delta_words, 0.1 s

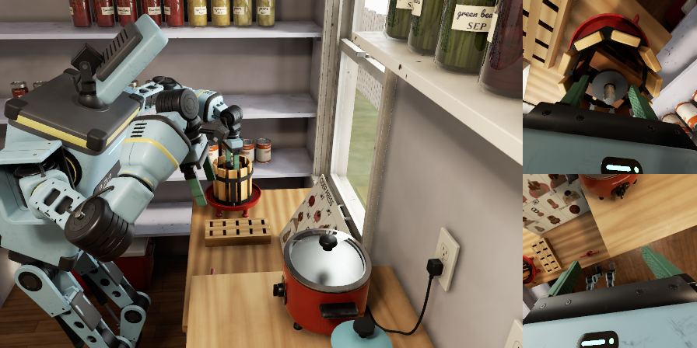R -125 515 924, 26 97 -2, -8 0 -100, 110. L -111 803 1646, -1 100 0, -42 -1 91, 71. Base. Camera 1004, 0 46 89, 100 -1 0

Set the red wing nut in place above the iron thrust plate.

R right 0 L up 30 near 1 tipaway 0 B500500500
